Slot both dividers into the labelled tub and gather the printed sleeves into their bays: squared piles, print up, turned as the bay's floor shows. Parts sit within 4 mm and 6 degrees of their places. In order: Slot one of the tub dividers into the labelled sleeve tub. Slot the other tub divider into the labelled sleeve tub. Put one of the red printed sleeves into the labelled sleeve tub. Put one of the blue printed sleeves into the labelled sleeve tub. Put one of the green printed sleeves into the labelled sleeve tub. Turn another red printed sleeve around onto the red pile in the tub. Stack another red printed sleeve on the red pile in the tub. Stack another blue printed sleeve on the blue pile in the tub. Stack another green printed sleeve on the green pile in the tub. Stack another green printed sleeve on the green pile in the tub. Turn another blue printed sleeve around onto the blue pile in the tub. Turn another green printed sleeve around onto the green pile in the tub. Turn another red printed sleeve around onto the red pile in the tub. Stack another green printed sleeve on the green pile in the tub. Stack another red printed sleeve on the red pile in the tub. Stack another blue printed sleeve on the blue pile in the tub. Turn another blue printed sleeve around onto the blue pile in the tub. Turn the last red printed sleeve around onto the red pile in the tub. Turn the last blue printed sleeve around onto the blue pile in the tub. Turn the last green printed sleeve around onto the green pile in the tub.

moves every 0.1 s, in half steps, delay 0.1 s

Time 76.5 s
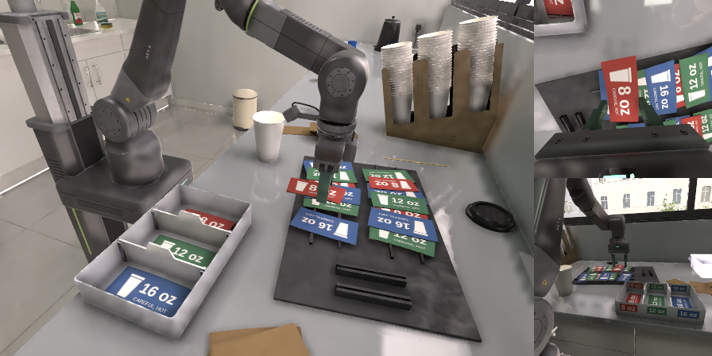C534 R532591381501600500533500594056e463487424

R396494486500502500500
R395496487
R395496487
R396494486
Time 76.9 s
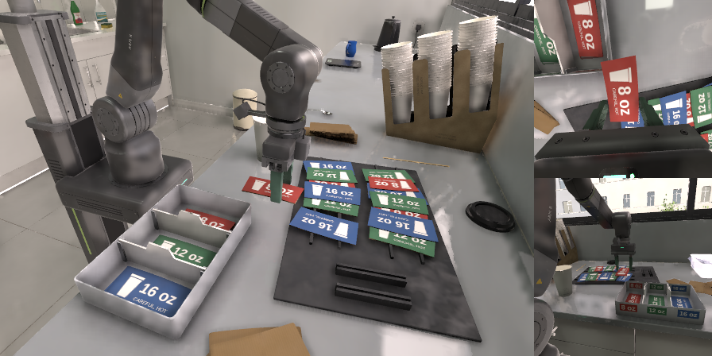C534 R507589377501600500534500594056e448480425

R395494487
R396496489
R406500489499502502500
R422506489
